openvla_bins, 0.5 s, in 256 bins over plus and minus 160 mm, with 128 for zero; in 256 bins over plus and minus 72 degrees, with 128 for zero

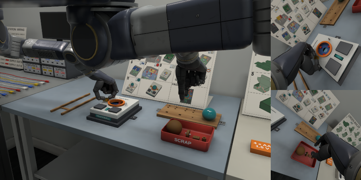R 151 12 684, -1 95 32, 48 -28 83, 12, tips 15 28 124, 15 66 126, 6 44 74, -10 40 66, -21 39 59. L -120 43 916, -1 95 32, -83 17 -53, 5, tips 18 -32 106, 18 -61 108, 7 -43 69, -10 -40 62, -21 -39 55. Base. Camera 382, 0 -95 -32

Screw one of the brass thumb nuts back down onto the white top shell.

128 128 128 128 128 128 32 128 128 128 128 128 128 128 128 128 128 128 128 128 128 128 130 128 128 128 194 150 0 128 126 127 128 129 128 128 128 125 128 127 126 128 127 126 128 128 128
